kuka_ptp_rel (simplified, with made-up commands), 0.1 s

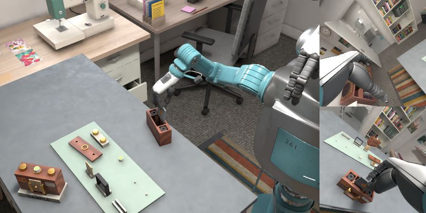R joints -29 43 82 140 68 -97 21, 277 -516 149, 5 -2 -100, 90 -43 5, 1, tips 15 36 124, 24 52 126, 6 52 125. L joints 164 -17 -53 13 63 -114 30, 437 7 614, 11 0 -99, -99 0 -11, 96, tips 15 12 123, 21 -106 124, 4 -106 125. Torso joints 225. Base. Camera 1042 165 1048, -56 -50 -66, -67 75 -1

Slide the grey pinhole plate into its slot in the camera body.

R: PTP_REL {A1 -0.32, A2 1.46, A3 -0.26, A4 -0.90, A5 0.43, A6 -1.14, A7 1.25}
R: GRIP(0.6)
L: PTP_REL {A1 -0.13, A2 0.18, A3 0.03, A4 0.45, A5 0.03, A6 -0.13, A7 0.22}
